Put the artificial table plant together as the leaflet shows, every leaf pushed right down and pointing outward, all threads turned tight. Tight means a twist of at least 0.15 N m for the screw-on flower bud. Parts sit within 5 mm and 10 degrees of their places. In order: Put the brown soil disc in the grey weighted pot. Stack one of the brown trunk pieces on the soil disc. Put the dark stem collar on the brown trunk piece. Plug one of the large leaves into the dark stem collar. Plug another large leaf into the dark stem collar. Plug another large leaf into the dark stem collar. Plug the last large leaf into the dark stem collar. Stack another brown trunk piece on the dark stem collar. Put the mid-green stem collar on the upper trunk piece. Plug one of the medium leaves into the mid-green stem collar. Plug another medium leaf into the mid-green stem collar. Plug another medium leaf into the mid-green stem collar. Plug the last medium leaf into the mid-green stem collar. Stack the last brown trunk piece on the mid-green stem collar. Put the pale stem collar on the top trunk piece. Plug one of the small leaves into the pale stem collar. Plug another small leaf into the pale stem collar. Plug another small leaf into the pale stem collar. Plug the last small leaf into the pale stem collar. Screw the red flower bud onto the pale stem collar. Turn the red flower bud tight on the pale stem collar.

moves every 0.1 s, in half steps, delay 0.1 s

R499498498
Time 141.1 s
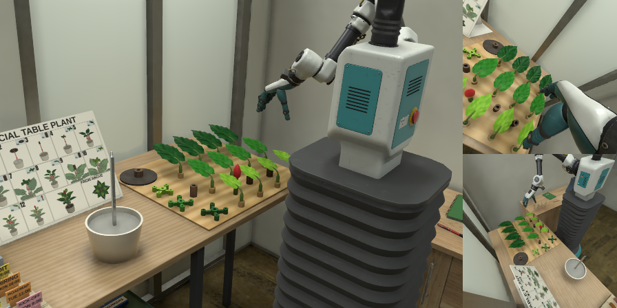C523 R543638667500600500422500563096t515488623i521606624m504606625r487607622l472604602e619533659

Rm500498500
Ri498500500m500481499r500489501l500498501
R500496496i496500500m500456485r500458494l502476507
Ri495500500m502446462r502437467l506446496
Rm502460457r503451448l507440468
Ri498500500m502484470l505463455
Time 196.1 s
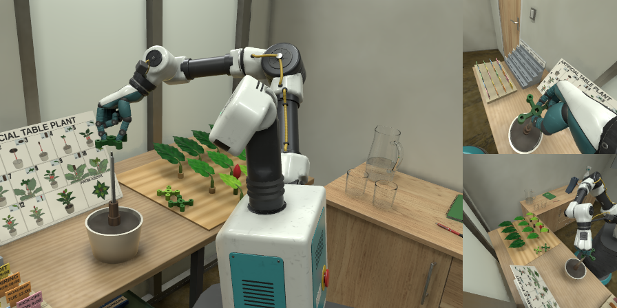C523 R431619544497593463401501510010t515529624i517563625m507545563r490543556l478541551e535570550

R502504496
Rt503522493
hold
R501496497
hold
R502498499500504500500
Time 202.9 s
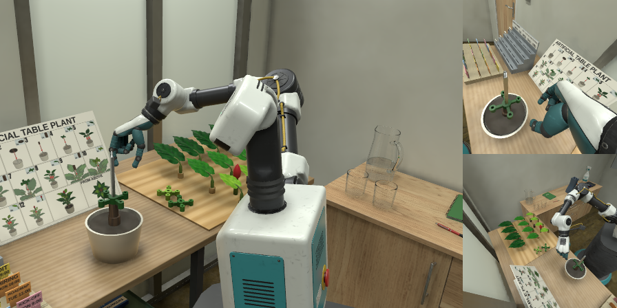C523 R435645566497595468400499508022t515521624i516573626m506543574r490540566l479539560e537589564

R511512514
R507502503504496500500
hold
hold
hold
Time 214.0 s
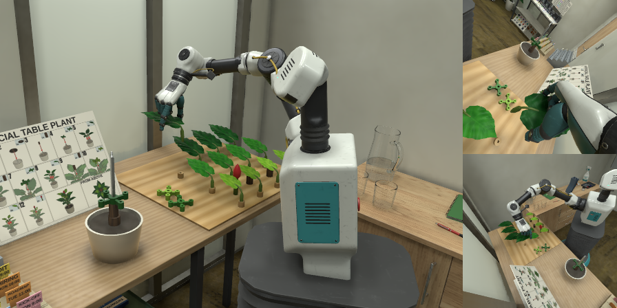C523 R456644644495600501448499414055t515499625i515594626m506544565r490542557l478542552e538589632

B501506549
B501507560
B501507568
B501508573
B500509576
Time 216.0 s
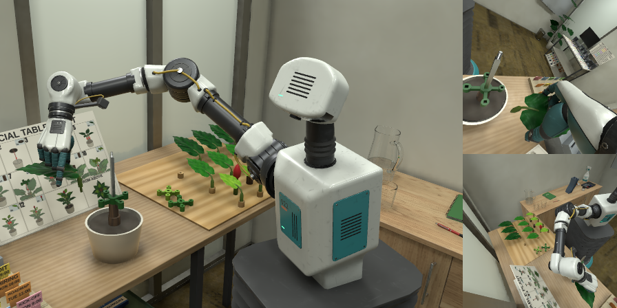C523 R399644542494600498510499401055t515499625i515594626m506544565r490542557l478542552e473589583

R559450470496466505500
R576442459494456506500
R578460455493450504500
R569494459495452503500
R542526473496464500500t499506500i501493501
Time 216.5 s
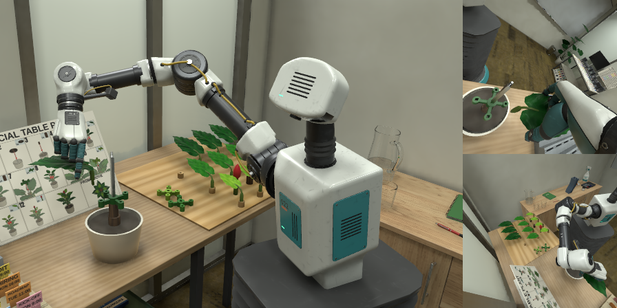C523 R412635535491599493537496407055t515499625i515594626m506544565r490542557l478542552e478584584

R521538484497478499500
R508528495
hold
hold
hold
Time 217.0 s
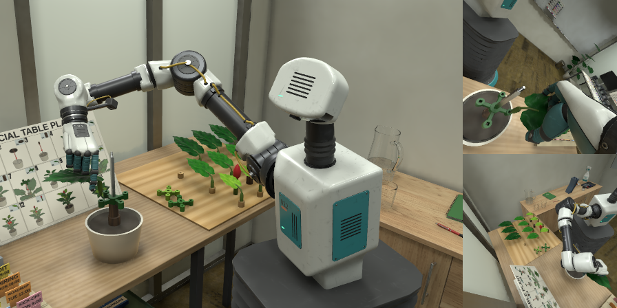C523 R417641531493599489553495415055t514499624i516593626m506544565r490542557l478542552e477584583

hold
R502500499498502501500
R502504496497504502500
R505506497495506503500t501506501i499495501
R503504498
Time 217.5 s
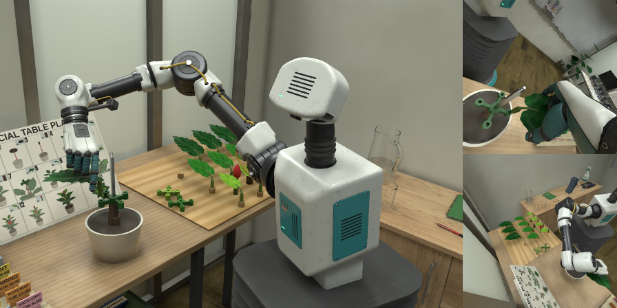C523 R417642531492599488552494415055t514499624i516593626m506544565r490542557l478542552e477585584

R503502498499502503500
R503502498
R503504498
R503504501
R503506501
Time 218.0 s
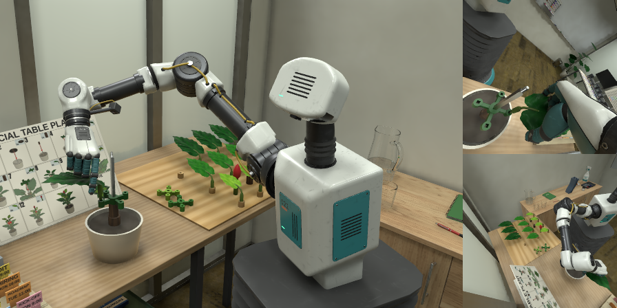C523 R417643530490599487550494414055t515499624i515594626m506544565r490542557l478542552e478586586

R503506501500502500500
R503508501500504500500
R501508502500506500500
R501508502500506500500
R499506503500508500500
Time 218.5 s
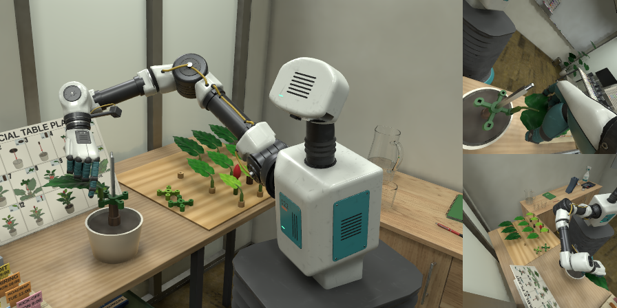C523 R417646531491599487549494413055t515499624i515594626m506544565r490542557l478542552e477588587

R500506504500508500500
R500508504500508500500
hold
hold
R503498498501502502500
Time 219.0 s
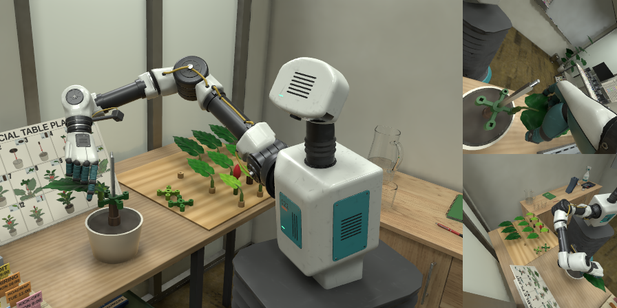C523 R416649532490599488543493410055t515499624i515594626m506544565r490542557l478542552e478590589

hold
hold
Rt500504501i500495501
Rt500501500i500498500
Rt500499500i500501500
Rt500497500i500503500
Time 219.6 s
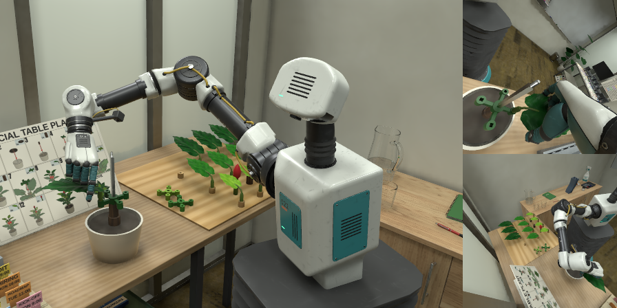C523 R416649532490599488542494410056t514498624i515594626m506544565r490542557l478542552e478590589

Rt500496500i500505500
Rt501491499i501509498m500499504r500500503l500500502
Rt501493499m500500506r500499504l501498505
Rm500499507r500499503l500499503
Ri500503499m500500505r500497504
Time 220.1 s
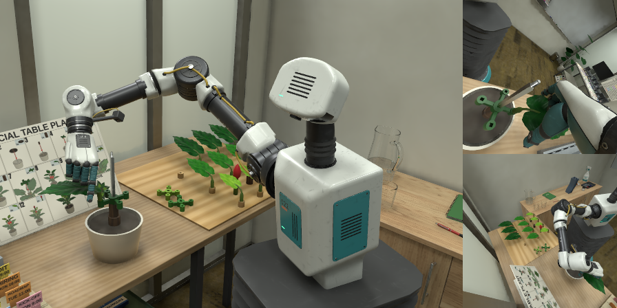C523 R416649532490599488542494410069t515489623i515602625m506543568r490542560l478541554e478590589

Rm500500503r500498504l501499503
Rm500500502l501498503
Rm500500501r500500502l501499503
Rr500501501
Rr500501501
Rl500500501
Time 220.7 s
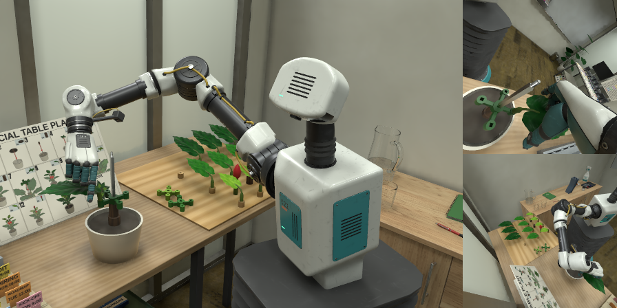C523 R416649532490599488542494410071t515488623i515603625m506543574r490540565l479539559e478590589

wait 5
R503494501
R503484501
R503468501
R501446497500502500500
R494430494500506500500
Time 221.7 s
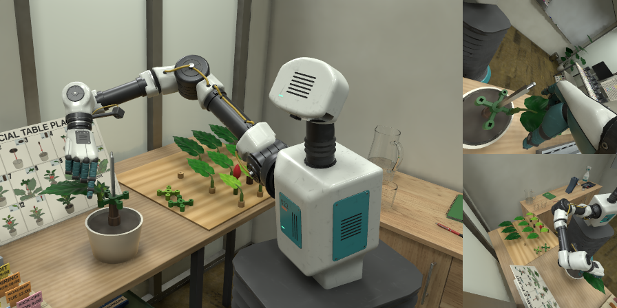C523 R416645532489599488542494409071t515488623i515603625m506543574r490540566l479539560e478589589

R478428488502516499500
R463438483502524496500
R460458483504526495500
R468474487503522498500
R484484494
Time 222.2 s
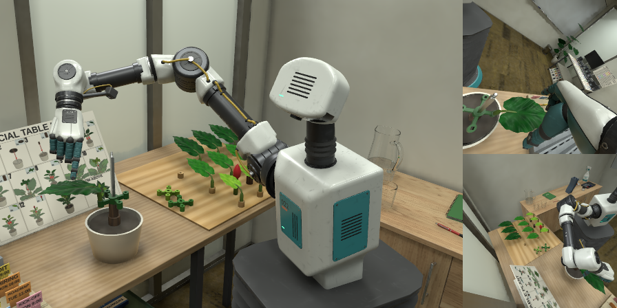C523 R409632529491599492528495404071t515488623i515603625m506543574r490540566l479539560e478582582

R496490498
hold
hold
hold
B500500499
B497498492
